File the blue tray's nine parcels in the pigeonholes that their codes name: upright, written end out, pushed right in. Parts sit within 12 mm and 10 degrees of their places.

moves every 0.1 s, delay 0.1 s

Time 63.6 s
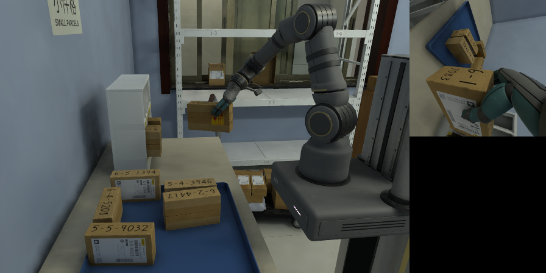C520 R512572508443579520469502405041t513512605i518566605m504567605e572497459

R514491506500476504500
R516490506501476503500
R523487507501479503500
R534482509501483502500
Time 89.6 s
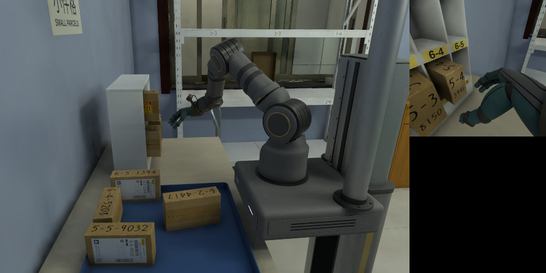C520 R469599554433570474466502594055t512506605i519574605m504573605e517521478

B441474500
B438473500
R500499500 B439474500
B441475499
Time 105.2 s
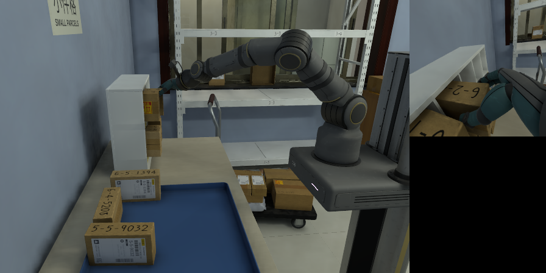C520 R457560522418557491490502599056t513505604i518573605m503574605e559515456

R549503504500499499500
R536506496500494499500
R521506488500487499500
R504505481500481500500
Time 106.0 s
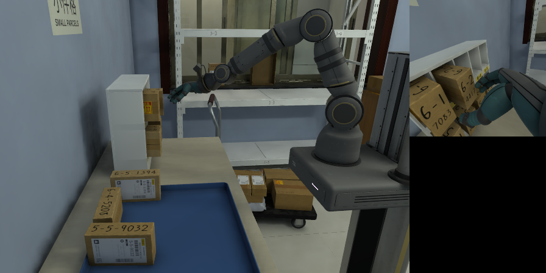C520 R470563516423558472467501594056t513505604i518573605m503574605e580499480

R476501496
R484501498
hold
hold
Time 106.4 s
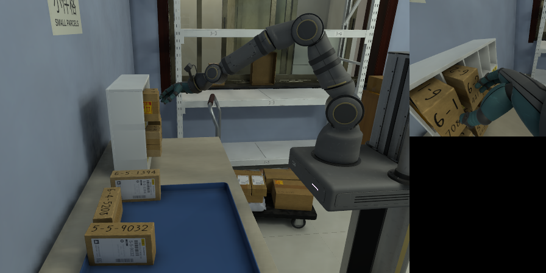C520 R463563515424557470465502594055t513505604i517572605m503574605e574502481

Ri500502500
hold
Ri501503500
R502500500t500501500i501502500m501498500
R512500501
R522501500i501501501
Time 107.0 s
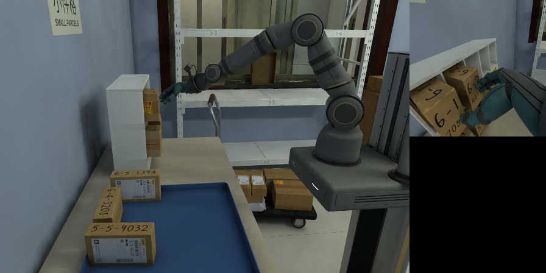C520 R463563515424557470465502594055t513506604i518573605m503573605e574502481

R528505494t500501500i500499500
R526510482500498501500
R521519465501496501500
R518527453502492502500
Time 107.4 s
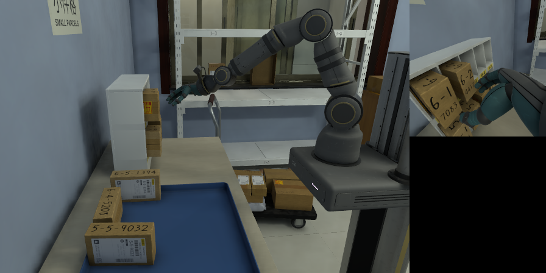C520 R471565512424557470464501593053t513506604i518572605m504572605e580499481

R516535446503487504500
R516539447505483505500e492504502
R516540451505479506500e486507507
R515539455506477506500
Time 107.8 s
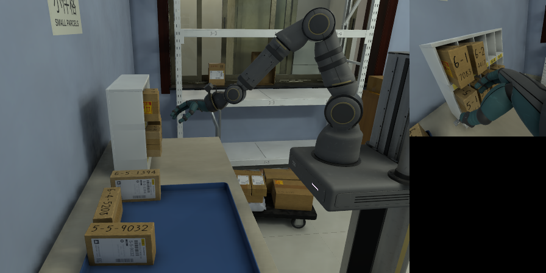C520 R478578493427555460449494586053t513506604i518572605m504572605e580500481

R514536461506476507500
R513534466507476507500
R513531470507477506500
R512528472508477506500
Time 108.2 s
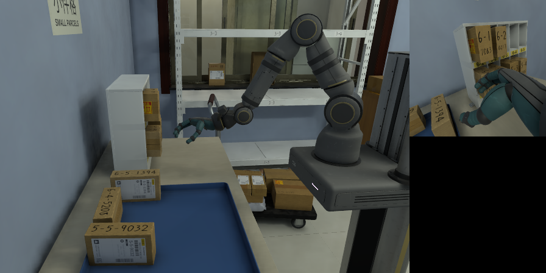C520 R482588481434553447430484570053t513506604i518572605m504572605e574503484

R511525473508477505500
R510521474508477505500
R509518474509477505500
R508515474509477505500
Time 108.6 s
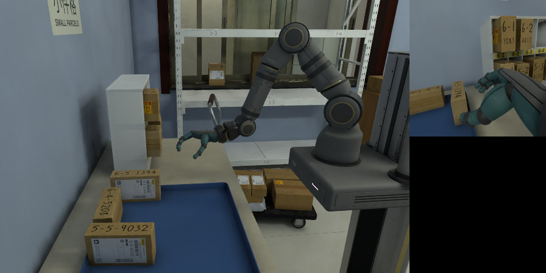C520 R487597470448556435415473545053t513506604i518572605m504572605e567510489

R508513474510477504500
R507511474510477503500
R507509474510477503500
R506507475510476503500
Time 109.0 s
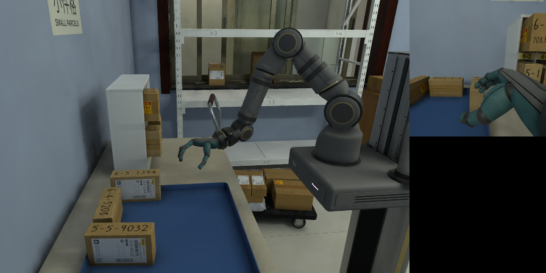C520 R489601462462561431408466521053t513506604i518572605m504572605e564513490

R506505475510477502500
R505504476510477501500
R505503476510477501500
R504502477510477501500
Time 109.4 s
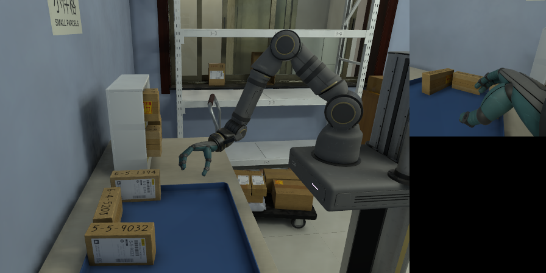C520 R492603454479568430408463491053t513506604i518572605m504572605e562514489

R504500477510477500500
R504499477510477500500
R504499477510477499500
R503498478510477499500
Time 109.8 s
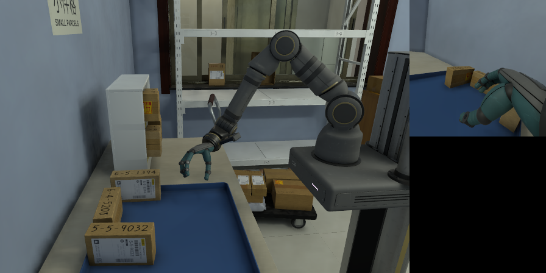C520 R494604446497576435414465463053t513506604i518572605m504572605e560514486

R503498479510477499500
R503497479510477498500
R503497479509477498500
R503497479509476497500
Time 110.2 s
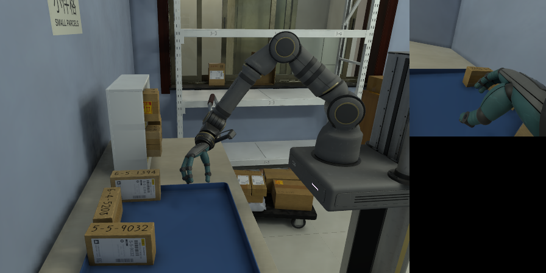C520 R496604439514583446427472437053t513506604i518572605m504572605e559515481

R503497480508476497500
R503497481509476497500
R503498481508477497500
R502497480508477497500
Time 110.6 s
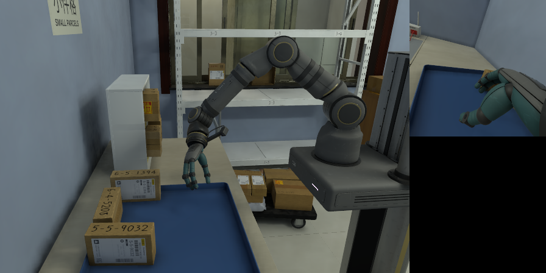C520 R498603432532587463450483415053t513506604i518572605m504572605e554518474

R502498481508477497500
R503497480507476497500
R504498480507476496500
R504497478506476496500
